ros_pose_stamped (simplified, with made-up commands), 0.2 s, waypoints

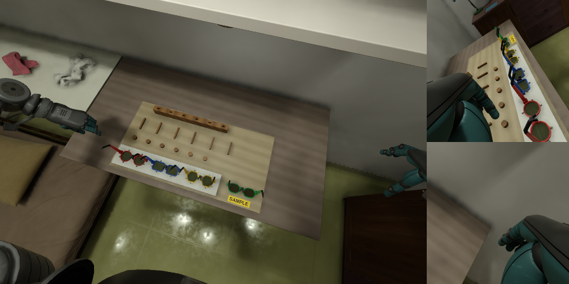R 449 -409 341, 0 0 -100, 100 0 0, 96, tips 15 -12 123, 21 106 124, 4 106 125, -13 107 122. L 337 538 216, 0 0 -100, -20 98 0, 32, tips 15 -14 124, 15 -79 125, 7 -44 74, -10 -40 66. Base. Head 17 69. Camera 213 17 821, 35 11 -93, 30 -96 0
right_pose: {position: {x: 0.4491, y: -0.4091, z: 0.3411}, orientation: {x: -0.707, y: -0.707, z: 0.000, w: 0.000}}
right_gripper: {position: 0.0960}
right_thumb: {thumb_x: 0.0150, thumb_y: -0.0121, thumb_z: 0.1231}
right_index: {index_x: 0.0211, index_y: 0.1057, index_z: 0.1242}
right_middle: {middle_x: 0.0040, middle_y: 0.1063, middle_z: 0.1253}
right_ring: {ring_x: -0.0125, ring_y: 0.1067, ring_z: 0.1216}
left_pose: {position: {x: 0.3368, y: 0.5380, z: 0.2161}, orientation: {x: -0.099, y: 0.995, z: 0.000, w: 0.002}}
left_gripper: {position: 0.0322}
left_thumb: {thumb_x: 0.0146, thumb_y: -0.0140, thumb_z: 0.1242}
left_index: {index_x: 0.0147, index_y: -0.0788, index_z: 0.1254}
left_middle: {middle_x: 0.0066, middle_y: -0.0437, middle_z: 0.0743}
left_ring: {ring_x: -0.0100, ring_y: -0.0401, ring_z: 0.0663}
base: {forward: 0.0000, left: 0.0000, turn_left: 0.000}
head: {pan: 0.301, tilt: 1.201}

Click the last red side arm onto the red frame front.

right_pose: {position: {x: 0.4490, y: -0.4093, z: 0.3412}, orientation: {x: -0.707, y: -0.707, z: 0.000, w: 0.000}}
right_thumb: {thumb_x: 0.0149, thumb_y: -0.0120, thumb_z: 0.1231}
left_pose: {position: {x: 0.3417, y: 0.5420, z: 0.2150}, orientation: {x: -0.096, y: 0.995, z: -0.003, w: -0.001}}
left_gripper: {position: 0.0316}
left_thumb: {thumb_x: 0.0147, thumb_y: -0.0139, thumb_z: 0.1242}
left_index: {index_x: 0.0143, index_y: -0.0791, index_z: 0.1252}
left_middle: {middle_x: 0.0066, middle_y: -0.0441, middle_z: 0.0737}
left_ring: {ring_x: -0.0101, ring_y: -0.0401, ring_z: 0.0664}
base: {forward: 0.0000, left: -0.0006, turn_left: 0.000}
